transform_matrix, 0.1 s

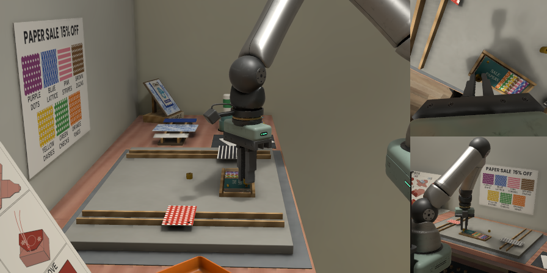R 471 66 61, 0 0 -100, 60 -80 0, 14. Base. Camera 490 1142 422, 6 -97 -24, -100 -6 -1
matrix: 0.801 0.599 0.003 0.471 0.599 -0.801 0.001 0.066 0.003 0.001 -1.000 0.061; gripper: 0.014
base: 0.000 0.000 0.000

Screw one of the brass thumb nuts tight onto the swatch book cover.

matrix: 0.801 0.599 0.002 0.471 0.599 -0.801 0.001 0.066 0.002 0.000 -1.000 0.056; gripper: 0.009
